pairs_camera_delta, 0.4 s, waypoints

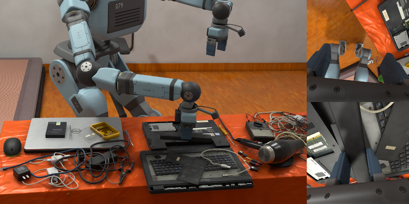R 124 118 1587, -6 89 45, -1 45 -89, 34. L 275 -228 1830, -6 91 41, -56 31 -77, 94. Camera 850, 6 -91 -41

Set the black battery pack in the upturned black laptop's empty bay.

R: position x=+26 y=+14 z=+33 rotation rx=+0.6 ry=-9.8 rz=-4.3 grip=-10 | L: position x=+0 y=+0 z=+0
